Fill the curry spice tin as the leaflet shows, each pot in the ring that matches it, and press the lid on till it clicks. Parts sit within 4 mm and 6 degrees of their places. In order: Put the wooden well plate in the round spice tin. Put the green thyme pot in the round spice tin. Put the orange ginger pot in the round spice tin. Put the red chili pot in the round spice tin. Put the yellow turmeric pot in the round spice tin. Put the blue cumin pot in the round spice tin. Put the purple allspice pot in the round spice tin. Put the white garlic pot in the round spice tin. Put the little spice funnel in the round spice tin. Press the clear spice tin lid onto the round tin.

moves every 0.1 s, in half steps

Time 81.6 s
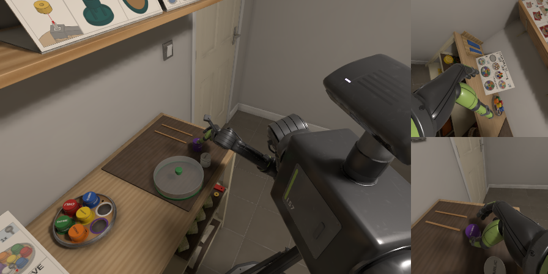C540 R500678455438572532546500589054t515512624i524581626m506581625r490540566l478539559e584679405 L501625232437509577572470563096t515512623i521394624m504394625r487393622l472396602e589676233

R496498500
R496500502
hold
hold
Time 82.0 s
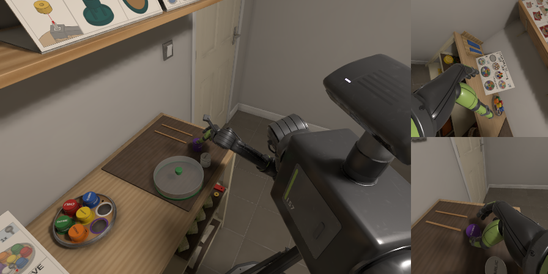C540 R499678455438572532546500589054t515512624i524581626m506581625r490540566l478539559e584679405 L501625232437509577572470563096t515512623i521394624m504394625r487393622l472396602e589676233

hold
R489518505
R479538510e496502498
R479546510e503496510
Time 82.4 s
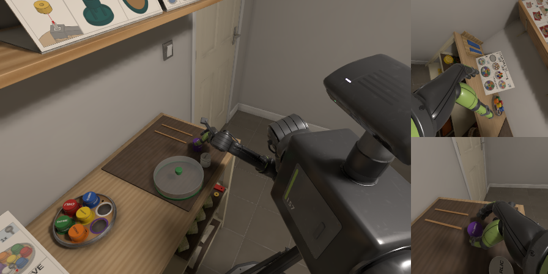C540 R496683457438572532546500589054t515512624i524581626m506581625r490540566l478539559e583679405 L501625232437509577572470563096t515512623i521394624m504394625r487393622l472396602e589676233

R485542508e508490521
R491526505e506492515
R498508502e501496506
R500500500
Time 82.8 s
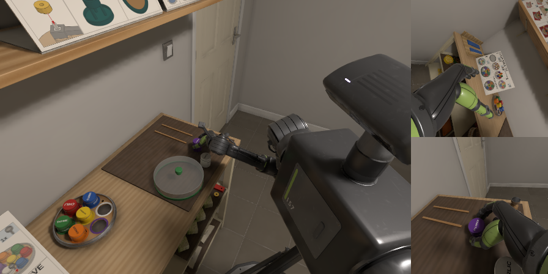C540 R495688458438572532546500589054t515512624i524581626m506581625r490540566l478539559e584678408 L501625232437509577572470563096t515512623i521394624m504394625r487393622l472396602e589676233

hold
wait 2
Rt500510500i500490500m500495500
hold
Rt500505500i500495500m500495500
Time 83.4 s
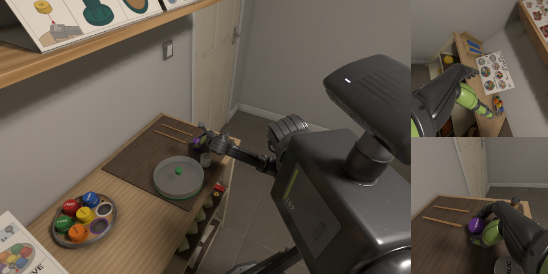C540 R495688457438572532546500589043t515518625i524575626m506577625r490540566l478539559e584678408 L501625232437509577572470563096t515512623i521394624m504394625r487393622l472396602e589676233

Rt500498500m500495500
Rt500500499i500497500m500499500
Rt500508499i500494499m500497499r500500499
Rt501516497i499491498m500496498r500500497l501500497
Rt501519497i499491498m500493498
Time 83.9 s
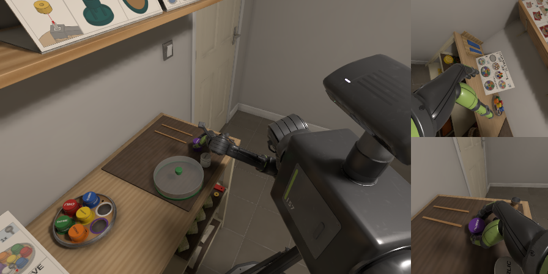C540 R495688457438572532546500589041t515518624i524573626m506575625r490540565l478539559e584678408 L501625232437509577572470563096t515512623i521394624m504394625r487393622l472396602e589676233

R498486498r500500497
R496462496t502518497i499490498m500492498r500500497l501501498
R482442480500496500500l501501498
R463436454500492500500r500500497l500500498e447506522
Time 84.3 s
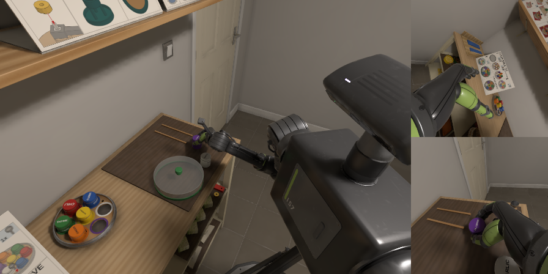C540 R493681455438572531545500589040t515519624i524573625m507574625r490540561l479540555e580678409 L501625232437509577572470563096t515512623i521394624m504394625r487393622l472396602e589676233

R445446433500488500500l500500498e433508519
R436468422500486500500r500501497l500500498e429510506
R431486416500484500500
R429496413500484500500r500501498l500501498
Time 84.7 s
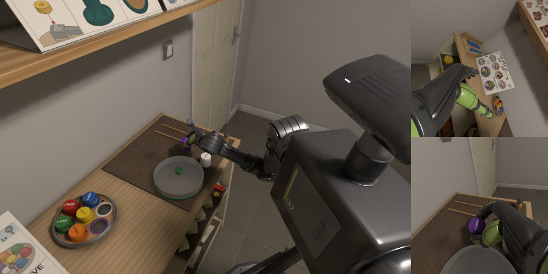C540 R480673439435572525536500593040t515519624i524573625m507574625r490541558l479540553e565681411 L501625232437509577572470563096t515512623i521394624m504394625r487393622l472396602e589676233

R431500416500484500500
R433502416500484500500r500501498
R431502416500484500500
R431502416500484500500
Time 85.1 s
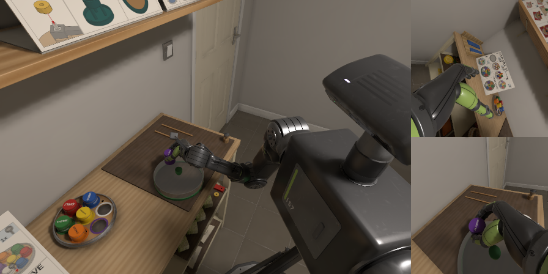C540 R464673419433572517525499597040t515519624i524573625m507574625r490542556l478541551e551683403 L501625232437509577572470563096t515512623i521394624m504394625r487393622l472396602e589676233

R433502416498482500500
R433500416498482500500
R431500414500484500500
R431500416500484502500e444492459
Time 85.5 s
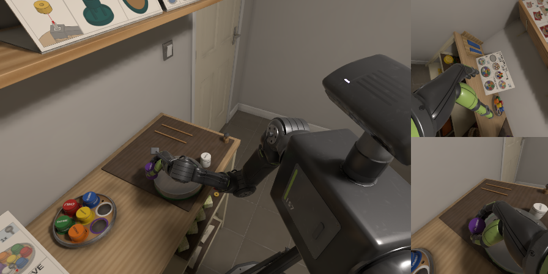C540 R449674400432572509512499599040t515519624i524573625m507574625r490542556l478541551e537683393 L501625232437509577572470563096t515512623i521394624m504394625r487393622l472396602e589676233

R433500416498484502500e448488464
R435500416498484500500
R433500418500484500500
R433502416500484500500
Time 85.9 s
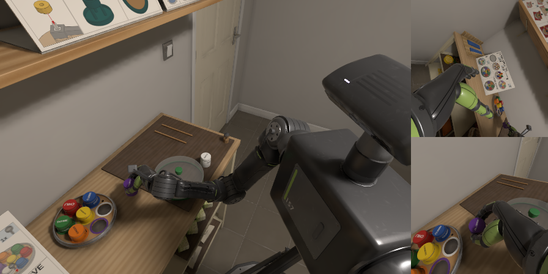C540 R434675380431572501501499600040t515519624i524573625m507574625r490542556l478541551e526679384 L500625232437509577572470563096t515512623i521394624m504394625r487393622l472396602e589676233

R435502416498484500500
R435500418498484502500t503518496r499501500l500501500e452472464
R443506431498486502500e455472487
R463520456500490500500e469480505
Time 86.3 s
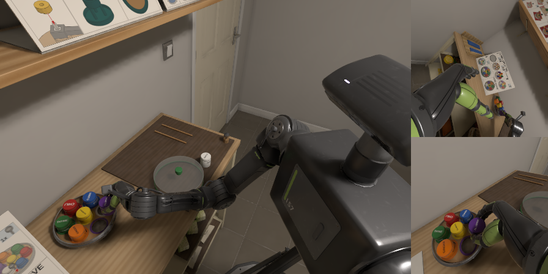C540 R419676362431572493489500599040t515519624i524573625m507574625r490543556l478542551e515674376 L500625231437509577572470563096t515512623i521394624m504394625r487393622l472396602e589676233

R482522480500494500500e485490512
hold
R502500504
hold
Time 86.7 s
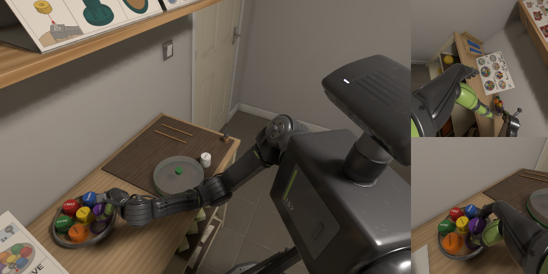C540 R417679359431572491487500599040t516519624i524573625m507574625r490543556l478542551e513672377 L501625232437509577572470563096t515512623i521394624m504394625r487393622l472396602e589676233

hold
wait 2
R504498504
hold
hold
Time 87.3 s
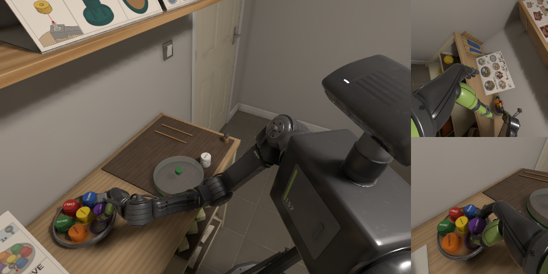C540 R417679359431572491487500599040t516519624i524573625m507574625r489543556l478542551e513672377 L501625231437509577572470563096t515512623i521394624m504394625r487393622l472396602e589676233

hold
R489500487499500506500e490492501
R481506474499500510500e482486502
R484514478496500514500e489492507
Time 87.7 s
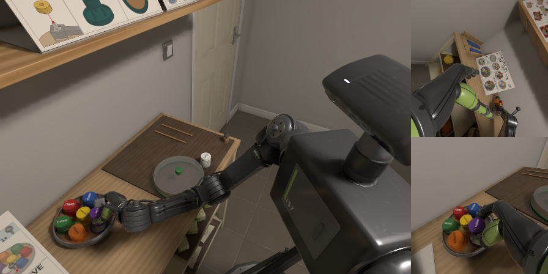C540 R414680355428568491487499599040t516519624i524574625m507574625r489543556l478542551e511671377 L501625231437509577572470563096t515512623i521394624m504394625r487393622l472396602e589676233

R495520489496500516500e503502512
R504522498498500514500e510508515
R506520503499500510500e508508515
R508514503500498502500e505504511
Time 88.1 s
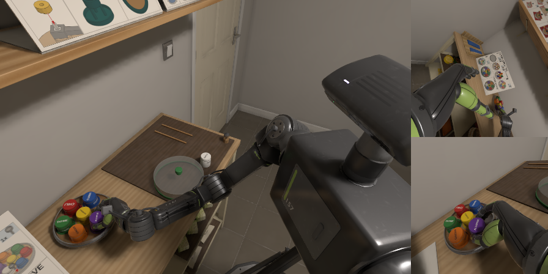C540 R414685354422562490487500599040t516519624i524574625m507574625r489543556l478542551e512672380 L501625232437509577572470563096t515512623i521394624m504394625r487393622l472396602e589676233

R508508503501498494500
R500506500502500486500
R494508499502500482500
R492510501502500484500
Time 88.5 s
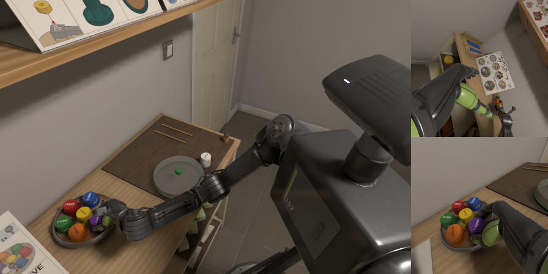C540 R414687354429570491486499599040t516519624i524574625m507574625r489543556l478542551e511671379 L500625231437509577572470563096t515512623i521394624m504394625r487393622l472396602e589676233

R494512501500500486500
R498506502499500492500
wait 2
Rt500509498i499495499m500497499
Rt499500500i500499500m500499500
Rt500498500i500502500m500502500
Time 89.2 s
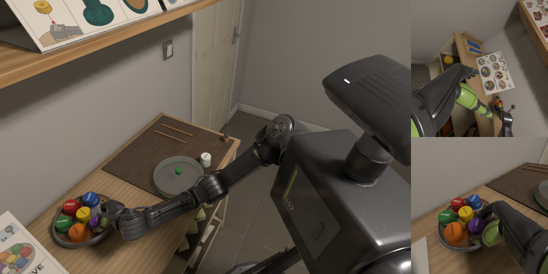C540 R413689354432573491486500599042t516517624i524574626m507575625r489543556l478542551e509669378 L501625231437509577572470563096t515512623i521394624m504394625r487393622l472396602e589676233

Rt500496500i500504500m500504500
Rt500494500i500508500m500507500r500499502l500499501
Rr500499504l501498505
Rt500497500i500504500m500503500l500499503
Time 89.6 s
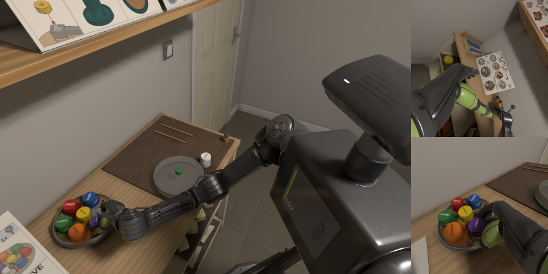C540 R413689354432573491486500599055t516512624i524582626m507581625r490542559l478540554e509669378 L501625231437509577572470563096t515512623i521394624m504394625r487393622l472396602e589676233

Rr500499506l501498504
R504486504t500501500l501498503
R507464507500498500500r500499505l501499504
R520452522500490498500r500500502l500500502
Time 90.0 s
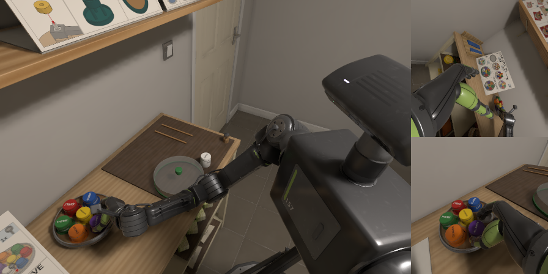C540 R414684355433573489485500599054t516512624i524582626m507581625r490540565l479539558e509669378 L500625231437509577572470563096t515512623i521394624m504394625r487393622l472396602e589676233

R539452545499478494500r500500502l500500502e520512571
R556464559497468492500e537516597
R561480563497464494500e551516602
R563494566497464494500e559510603
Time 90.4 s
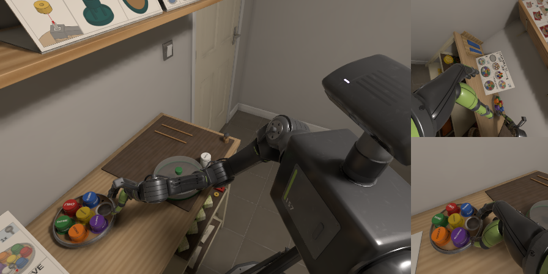C540 R426678367441576473462503592054t516512624i524582626m507581625r490541566l478539560e517673397 L501625232437509577572470563096t515512623i521394624m504394625r487393622l472396602e589676233

R561498563497464492500e563498604
R561496561497464492500e565486602
R561496563497466494500e571476605
R565498566496464496500
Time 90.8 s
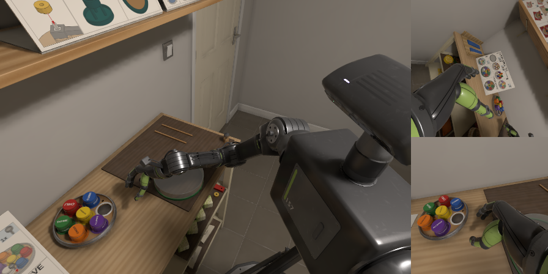C540 R440678380455578457439508579054t516512624i524582626m507581625r490541566l478539560e532670420 L500625232437509577572470563096t515512623i521394624m504394625r487393622l472396602e589676233

R569498568496464496500
R571496568496464498500
R569496568494466499500
R571498566494466501500
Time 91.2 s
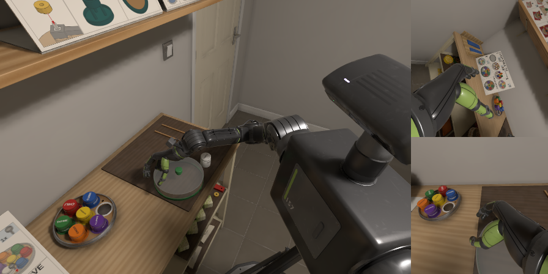C540 R456678395469577444421512560054t516512624i524582626m507581625r490541566l478539560e554657442 L501625232437509577572470563096t515512623i521394624m504394625r487393622l472396602e589676233

R571500566494466501500
R571500568494466503500
R573500571493468505500
R572500573495470506500e586484488
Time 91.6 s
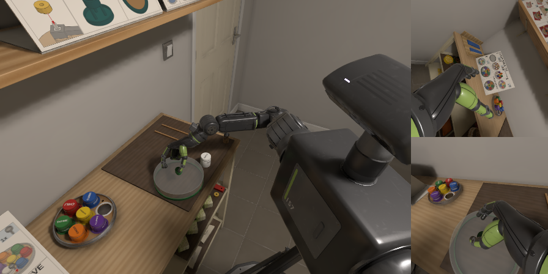C540 R473678410482574435408511538054t516512624i524582626m507581625r490541566l478539560e576644449 L501625232437509577572470563096t515512623i521394624m504394625r487393622l472396602e589676233

R572498573495468506500e570512472
R574498573493468507500e553534460
R574500571491468509500e535536462
R575500567491468509500e519524474
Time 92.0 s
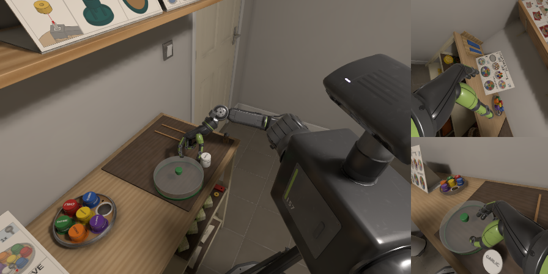C540 R489678427493569428401506516054t516512624i524582626m507581625r490541566l478539560e589649441 L501625232437509577572470563096t515512623i521394624m504394625r487393622l472396602e589676233

R573500567491468509500e507510489
R566500560491470509500e498502500
R551502546493478507500
R533500530496484504500
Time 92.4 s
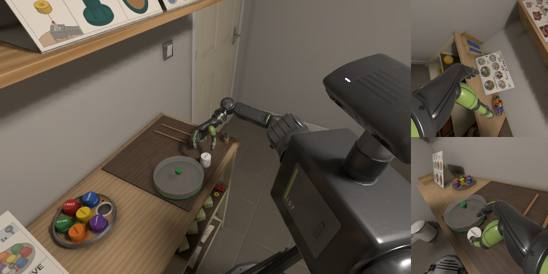C540 R503678439501565424400499498054t516512624i524582626m507581625r490541566l478539560e590650440 L501625232437509577572470563096t515512623i521394624m504394625r487393622l472396602e589676233

R515500512
hold
hold
hold
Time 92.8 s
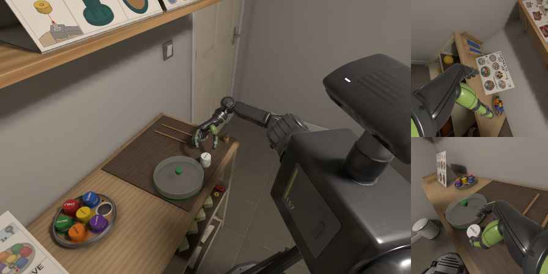C540 R504678440503564423400500496054t516512624i524582626m507581625r490541566l478539560e589650440 L501625232437509577572470563096t515512623i521394624m504394625r487393622l472396602e589676233

hold
hold
R498500496
R497500494
hold
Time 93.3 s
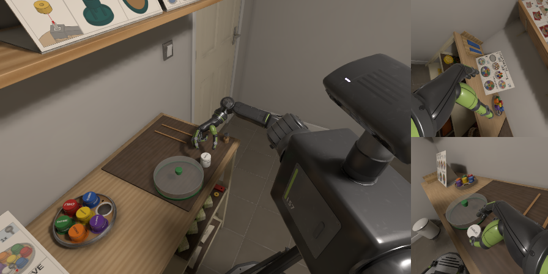C540 R503678439503564423400500495054t516512624i524582626m507581625r490541566l478539560e589650440 L501625232437509577572470563096t515512623i521394624m504394625r487393622l472396602e589676233

hold
hold
R501518488
R503538476
R501546476
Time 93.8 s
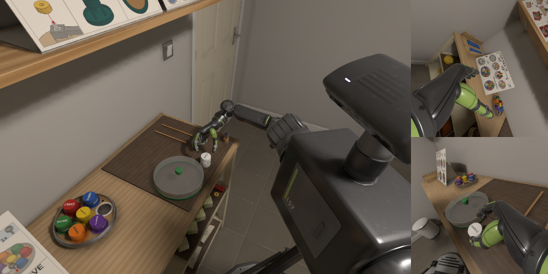C540 R504682437503564423400500495054t516512624i524582626m507581625r490541566l478539560e590652438 L501625232437509577572470563096t515512623i521394624m504394625r487393622l472396602e589676233

R500542482
R499526490
hold
hold
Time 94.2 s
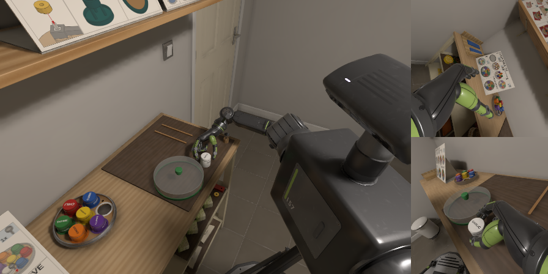C540 R504688434503564423400500495054t516512624i524582626m507581625r490541566l478539560e590654436 L501625232437509577572470563096t515512623i521394624m504394625r487393622l472396602e589676233

hold
hold
hold
R500496500
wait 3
Rt499505500i500489500m500490500
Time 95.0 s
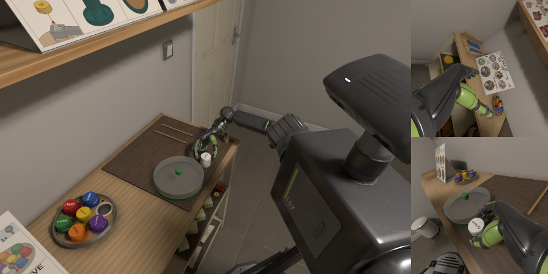C540 R504688434503564423400500495054t516512624i524582626m507581625r490541566l478539560e590654436 L501625232437509577572470563096t515512623i521394624m504394625r487393622l472396602e589676233

hold
Ri500495500m500495500
Rt500499500i500499500
Rt501507499i499497499m499498499r500500499l501501499
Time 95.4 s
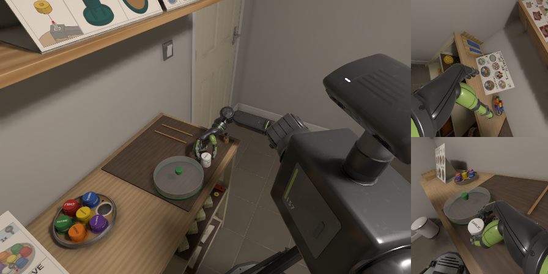C540 R504688434503564423400500495044t515515624i524574626m507575625r490541566l478539560e590654436 L501625232437509577572470563096t515512623i521394624m504394625r487393622l472396602e589676233

Rt501513498i499492498m499494498r500500497l501501498
Rt501518497i499490498m499492498l501500497
Rr500500497l501500497
R498486498t501517497i499490498m500492498r500500497
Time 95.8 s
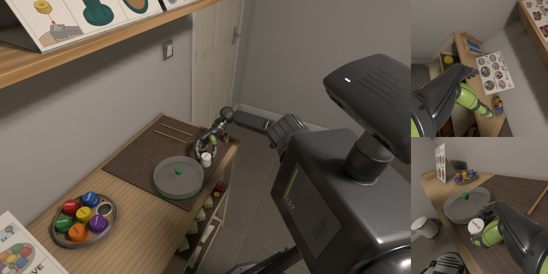C540 R504688434503564423400500495040t515517624i524572625m506573625r490541563l479539556e590654436 L501625232437509577572470563096t515512623i521394624m504394625r487393622l472396602e589676233

R498462498l500500498
R489438491500504500500r500500497l500500498e511478513
R474418479500510500500l500500498
R456418465500518500500
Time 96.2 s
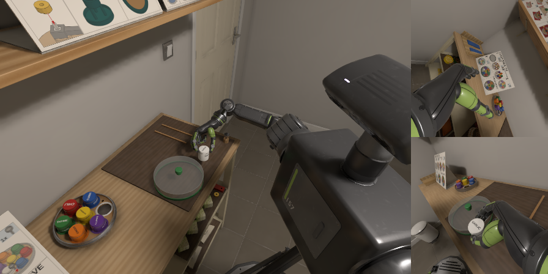C540 R500673432499565424400500501040t515517624i524572625m506572625r490540560l479539554e591650439 L501625232437509577572470563096t515512623i521394624m504394625r487393622l472396602e589676233

R435436450500526500500r500501497l500501498
R422460443500530500500
R416478440498532500500
R414492438498534500500t501518497r500501498l500501499
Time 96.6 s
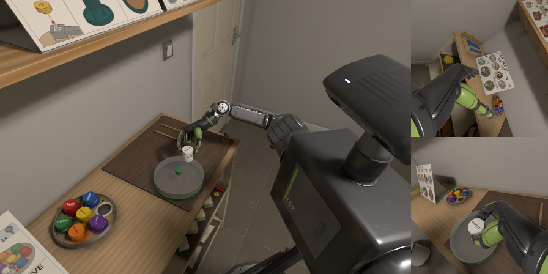C540 R482666419483564426403501523040t515517624i524572625m506572625r490541557l478540552e589649441 L501625232437509577572470563096t515512623i521394624m504394625r487393622l472396602e589676233

R415502436500536500500
R415510436500536500500
R415514436500534502500e431528504
R415516436500534502500e418562477
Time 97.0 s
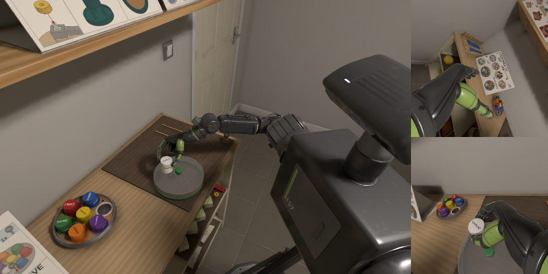C540 R463669405464564432412501547040t514517624i524572625m506572625r490542556l478541551e577650444 L501625232437509577572470563096t515512623i521394624m504394625r487393622l472396602e589676233

R414518438500536500500e407584453
R414520440502536500500e401588432
R412520440502536500500e399586412
R412518438500534500500e397576396
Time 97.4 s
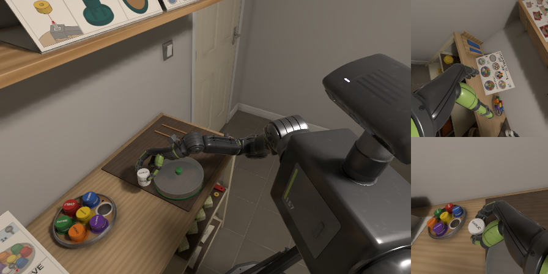C540 R443673392448564444427500568040t514517624i524572625m506572625r490542556l478541551e556668431 L501625232437509577572470563096t515512623i521394624m504394625r487393622l472396602e589676233

R415520436500534500500e402562386
R415520436502534500500e407546383
R417518436502534500500e411530379
R428516444500530498500e424514393
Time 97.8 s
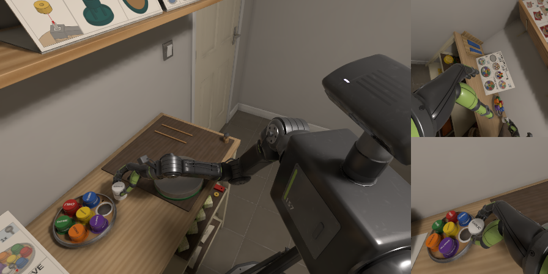C540 R424677379435564458446500584040t514517624i524572625m506572625r490542556l478541551e536679406 L500625232437509577572470563096t515512623i521394624m504394625r487393622l472396602e589676233

R445512455500522498500e443502419
R467508472500514500500e465498450
R489502489
hold
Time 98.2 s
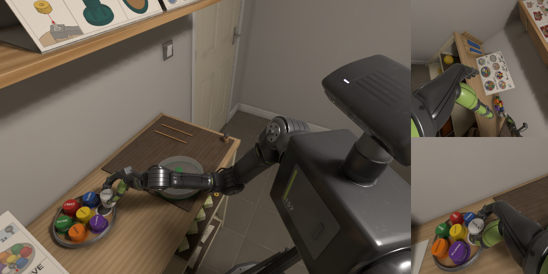C540 R417678374432564464453500589040t514517624i524572625m506572625r490542556l478541551e527679394 L500625231437509577572470563096t515512623i521394624m504394625r487393622l472396602e589676233

R502498502
hold
R493500495500500502500
R478506485497500508500
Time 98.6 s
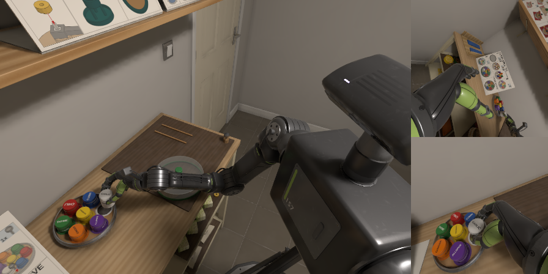C540 R416679373431563464453500589040t514517624i524572625m506572625r490542556l478541551e527679393 L501625232437509577572470563096t515512623i521394624m504394625r487393622l472396602e589676233

R474512485495500511500t503518497r500501500l500501499
R487518490494500513500
R498522498494500513500
R504522502495500511500
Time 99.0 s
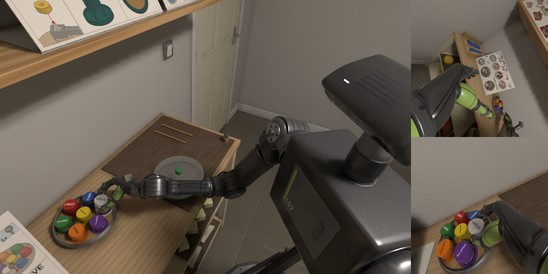C540 R413683371426555461453499588040t515517624i524572625m506572625r490543556l478542551e529680391 L501625231437509577572470563096t515512623i521394624m504394625r487393622l472396602e589676233

R507516505
R507510505500500500500
R504506502503500492500
R498508500506500485500
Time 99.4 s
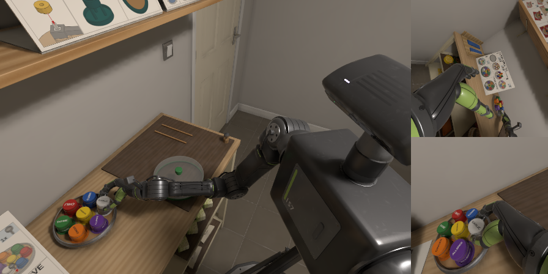C540 R413686371427557462453500588040t515517624i524572625m506572625r490543556l478542551e530681391 L501625232437509577572470563096t515512623i521394624m504394625r487393622l472396602e589676233

R492510497508500483500
R494512497508500485500
R496508498505500491500
R500502500
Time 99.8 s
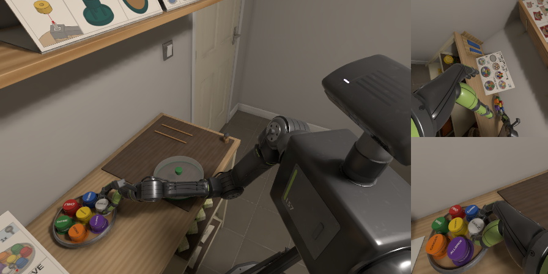C540 R412689370433565465453500588040t515517624i524572625m506572624r490543556l478542551e526679389 L500625231437509577572470563096t515512623i521394624m504394625r487393622l472396602e589676233

hold
hold
Rt501518497m500493499
hold
hold
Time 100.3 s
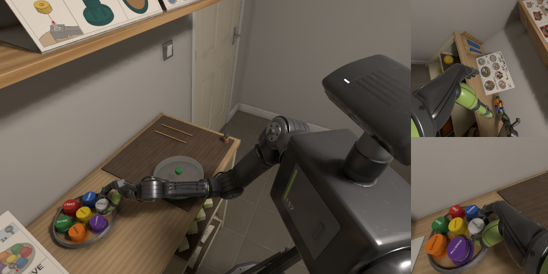C540 R412689370433566465453500588040t515517624i524572625m506572625r490543556l478542551e526679389 L501625232437509577572470563096t515512623i521394624m504394625r487393622l472396602e589676233

R502498502
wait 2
Rt500509499i499495499m500496499
Rt499500500i500499500m500499500
Rt500498500i500502500m500502500
